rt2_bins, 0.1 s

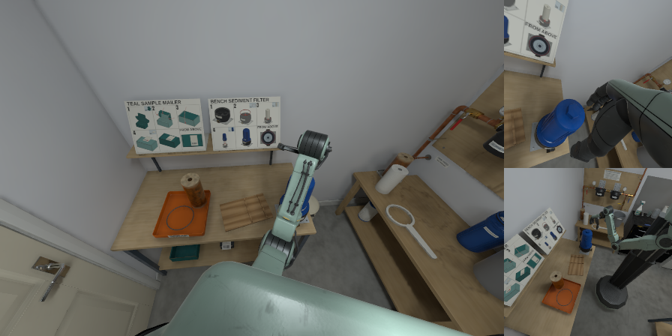R -34 -606 499, 0 0 -100, -31 -95 0, 90, tips 20 2 149, 27 111 150, 5 111 150, -16 111 146. Base. Head -75 46. Camera 51 -78 1020, 19 -67 -72, -96 -27 0

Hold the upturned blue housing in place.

1 128 128 128 128 128 128 55 128 128 128 128 128 128 128 128 128 128 128 128 128 128 128 128 128
